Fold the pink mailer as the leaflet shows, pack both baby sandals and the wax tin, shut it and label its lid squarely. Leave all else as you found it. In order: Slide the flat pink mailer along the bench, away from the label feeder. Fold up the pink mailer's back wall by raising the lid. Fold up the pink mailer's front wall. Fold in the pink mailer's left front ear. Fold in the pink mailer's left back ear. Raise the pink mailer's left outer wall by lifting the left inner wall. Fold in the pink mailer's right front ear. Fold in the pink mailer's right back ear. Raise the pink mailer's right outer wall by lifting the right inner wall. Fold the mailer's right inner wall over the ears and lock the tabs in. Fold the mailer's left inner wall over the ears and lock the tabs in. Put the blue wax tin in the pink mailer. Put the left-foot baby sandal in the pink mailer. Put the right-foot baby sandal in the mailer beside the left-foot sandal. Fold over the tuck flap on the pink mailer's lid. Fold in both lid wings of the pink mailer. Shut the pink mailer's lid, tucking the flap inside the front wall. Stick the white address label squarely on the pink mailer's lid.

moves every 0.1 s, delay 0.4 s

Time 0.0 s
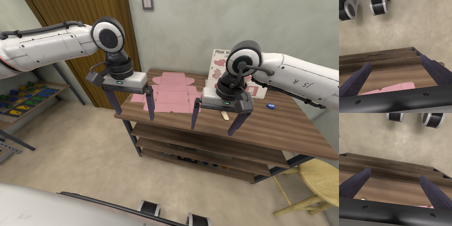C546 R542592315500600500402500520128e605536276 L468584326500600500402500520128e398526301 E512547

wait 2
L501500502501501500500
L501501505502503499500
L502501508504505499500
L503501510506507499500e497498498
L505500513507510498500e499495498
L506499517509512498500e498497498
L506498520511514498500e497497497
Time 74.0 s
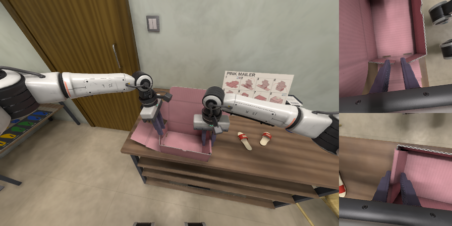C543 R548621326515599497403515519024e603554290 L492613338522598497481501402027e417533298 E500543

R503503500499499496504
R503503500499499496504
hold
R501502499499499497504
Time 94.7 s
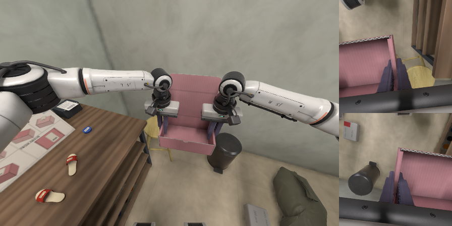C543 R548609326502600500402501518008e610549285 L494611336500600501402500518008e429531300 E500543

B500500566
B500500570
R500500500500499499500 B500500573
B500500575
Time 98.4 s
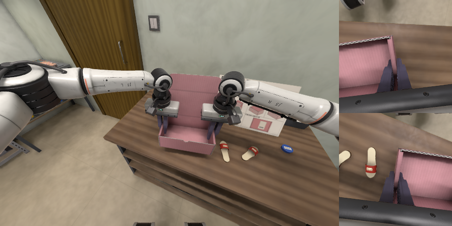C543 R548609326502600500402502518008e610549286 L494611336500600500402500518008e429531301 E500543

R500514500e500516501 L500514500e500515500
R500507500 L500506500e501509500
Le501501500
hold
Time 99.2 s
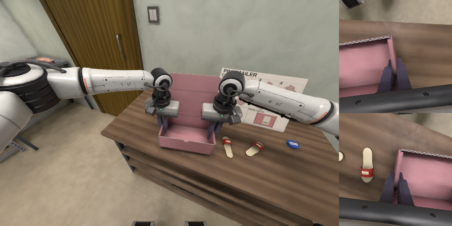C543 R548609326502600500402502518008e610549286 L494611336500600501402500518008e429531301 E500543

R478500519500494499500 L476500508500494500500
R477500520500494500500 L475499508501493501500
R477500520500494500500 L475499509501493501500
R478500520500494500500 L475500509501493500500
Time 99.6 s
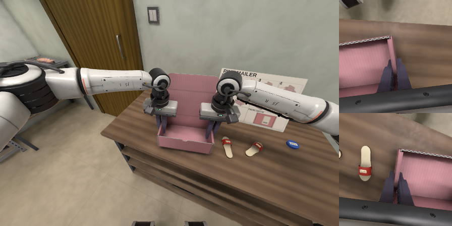C543 R544609329501600500401501514008e606549288 L490611337500600500401500515008e426531300 E500543

R479504519500494500500 L477505508501494500500
R481508517501495500500 L481510507501495501500
R489514510501497500500 L489514504501497501500
R496516503500499500500 L496515501
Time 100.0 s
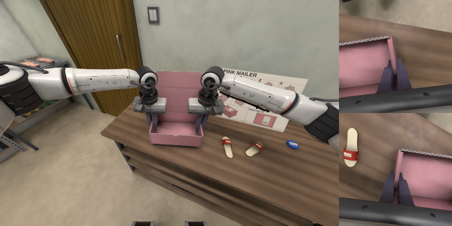C543 R534609338501600500400501504008e594549295 L479611341500600500400500504008e418531298 E500543

R500511500 L500509500
L501502500500500501500
hold
hold
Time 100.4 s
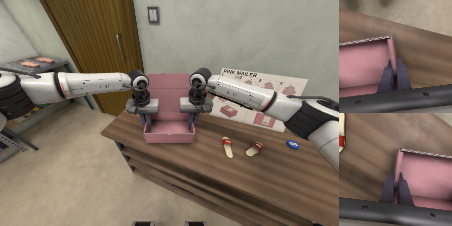C543 R528614343501600501400501499008e588551297 L474616342500600501400500499008e415534297 E500543

L500501500 E498500
E483500
E462500
E446500
E450500
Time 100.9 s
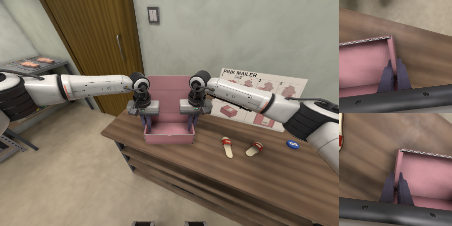C543 R528615343501600501400501499008e588551297 L474617343499600501400499499008e416534297 E500543

hold
hold
hold
hold
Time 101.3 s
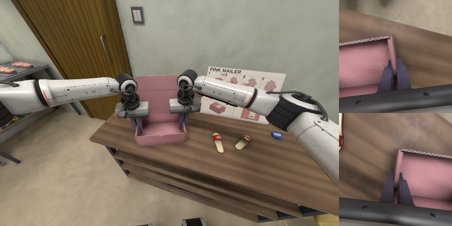C543 R510615346501600501401501483008e576551310 L456617337499600501401499483008e406534283 E491543

hold
hold
hold
R500500500500500500518 L500500500500500500518
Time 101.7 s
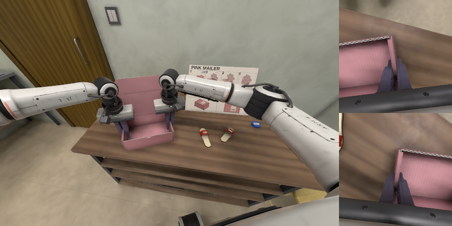C543 R501615346501600501403501476008e570551316 L448617333499600501403499476008e402534275 E486543

R500497500 L500497500
R501485498 L500485498
R501470496 L501471496
R501456495 L502457495
R504450494500500500540 L501449494499499499510
R517455495501502500540 L497449491497491495500
R533468498501505500521e530476495 L492456490494482491500e488483487
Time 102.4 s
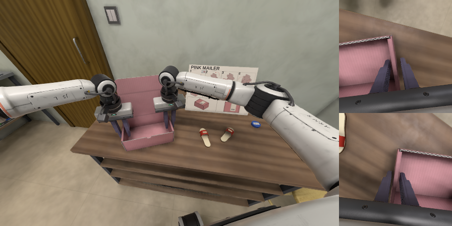C543 R501608345500600501403501476026e570548316 L448610332499600501403499476026e401531274 E486543

R547486502501507500500e543484490 L487470491491474487500
R556501504502508499500 L485481492490469485500
R559508505502509499500 L484486493490468484500
R559508505503509500500 L484486494490468483500
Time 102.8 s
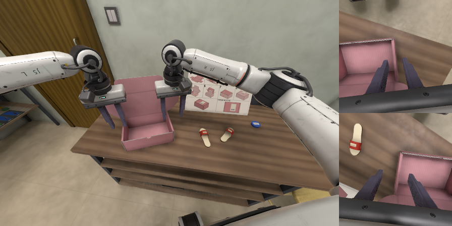C543 R509589343500600503402501479066e578538316 L447588328507600497408505462036e397522270 E486543

R559507505503509500500 L484486494490467483500
R559507505502509499500 L483487495490467483500
R559507505502509499500 L483486496490468483500
R560507506503509499500 L483485497490468484500e480506470
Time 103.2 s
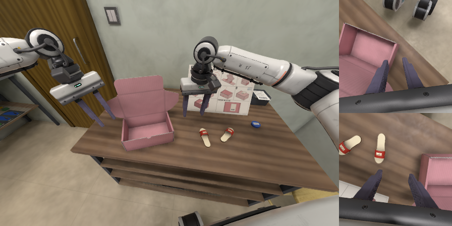C543 R535591345501600507400501493068e600538307 L440581325534594493439516422036e387524261 E486543

R560508506503508499500 L484485497490470485500e482504468
R560507505503508500500 L485487498491473486500e485504471
R559507505503509500500 L488491499494480489500
R559508505503509499500 L492494499496487493500
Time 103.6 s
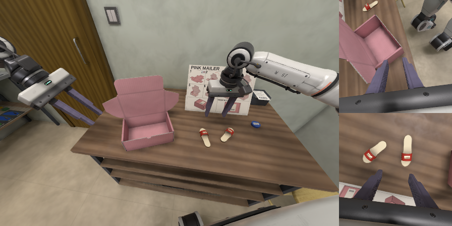C543 R561594348502599511400502507068e617540294 L432574323559581503490512401036e377528247 E486543

R560507506503509499500 L496498499498494497500
R560507506503509499500 L499500500
R556507505503509499500
R551506504503508500500
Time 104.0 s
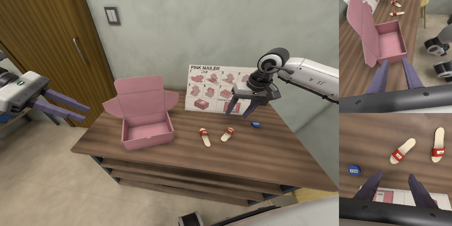C543 R588597351504599515402501520068e628540280 L427569322569571516523500403036e372530237 E486543

R540504503502506500500
R527503502501504499500
R513502502501502499500
hold
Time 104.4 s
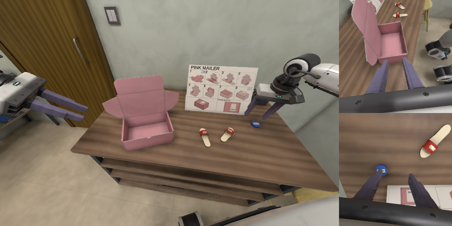C543 R613600353506598518405500533068e633539270 L426569322569571517524500403036e372530236 E486543

R500500500
hold
R500502500
R501515502
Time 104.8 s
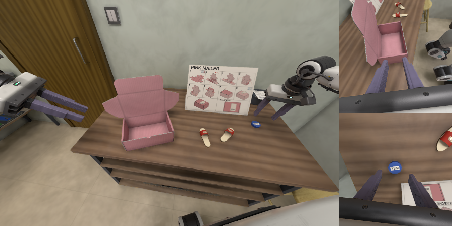C543 R621601354507598519407500536068e634539268 L426569322569571517524500403036e372530236 E486543

R502528505500499500500
R502533506
R503531505
R503526504
R501520504500499500497
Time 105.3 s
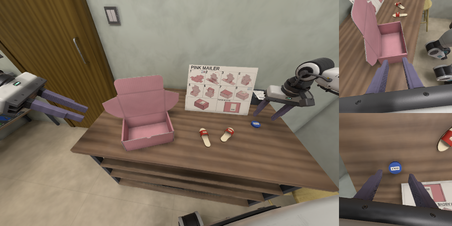C543 R621606354507598519407500536068e634540269 L426569322569571517524500403036e372530236 E486543

R500512502
R501505501
hold
R499500500500500500497
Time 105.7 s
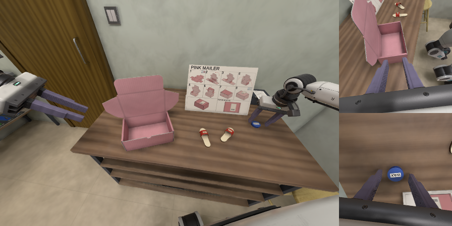C543 R622619357507598519406500535068e633542271 L426569322569571517524500403036e372530236 E486543

hold
R500500500500500500497
hold
R500500500500500500497
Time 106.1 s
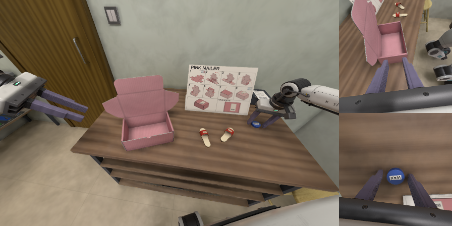C543 R622621357507598519406500534062e632542272 L426569322569571517524500403036e372530236 E486543

hold
R500500500500500500497
hold
R500500500500500500497
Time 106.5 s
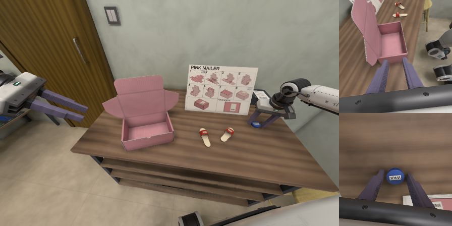C543 R622621357507598519406500534056e632542272 L426569322569571517524500403036e372530236 E486543

hold
R500500500500500500497
hold
R500500500500500500497
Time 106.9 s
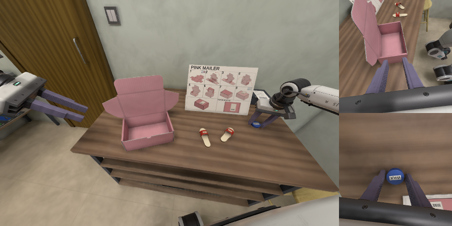C543 R622621357507598519406500534050e632542272 L426569322569571517524500403036e372530236 E486543

hold
R500500500500500500497
hold
R500500500500500500497
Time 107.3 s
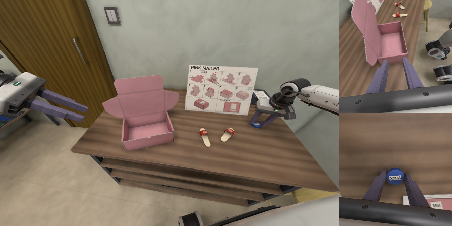C543 R622621357507598519406500534045e632542272 L426569322569571517524500403036e372530236 E486543

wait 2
R500486500
R500470500
R498456499
R493449499
R476456497500498500500
